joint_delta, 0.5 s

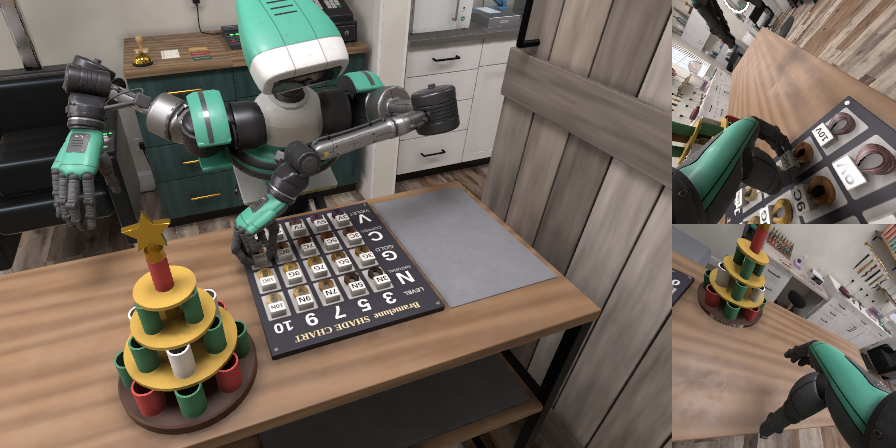R joints 79 131 -32 129 106 -72 35, 367 -436 1024, 1 -1 -100, 92 -38 1, 96, tips 15 -12 123, 21 106 124, 4 106 125, -13 107 122, -28 104 102. L joints 128 12 -98 98 104 -46 -8, 459 -173 896, 17 -1 -98, 0 100 -1, 23, tips 16 -27 124, 24 -65 125, 6 -65 125, -10 -43 56, -22 -41 51. Torso joints 116. Base. Camera 1183 -272 1503, -75 28 -60, 35 94 0

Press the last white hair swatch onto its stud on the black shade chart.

L500500502499502496499505t500503500i500498500m500498500r500500500l500500500 B500500500
